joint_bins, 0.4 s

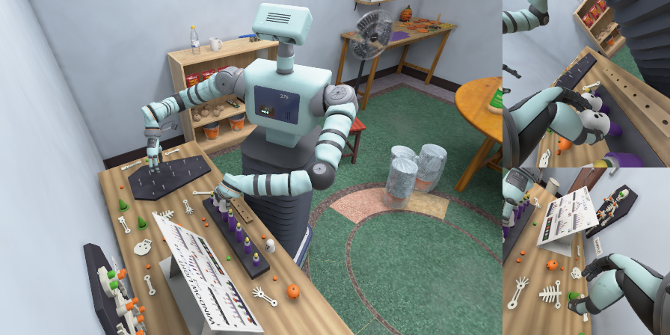R joints 10 62 3 118 93 -88 29, 421 -351 250, 0 0 -100, 91 42 0, 45, tips 12 11 104, 20 68 105, 5 68 105. L joints 69 21 -76 80 116 -64 -36, 386 -80 131, 0 1 -100, 41 91 1, 38, tips 13 -13 105, 20 -64 105, 6 -64 105. Torso joints 331. Base. Camera 994 382 957, -67 -37 -65, -47 88 -2

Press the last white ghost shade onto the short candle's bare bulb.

128 128 128 128 128 128 128 142 128 128 128 128 128 128 128 128 128 132 130 129 133 130 126 133 123 128 128 128 128 128 128 128 128 128 128 128 128 128
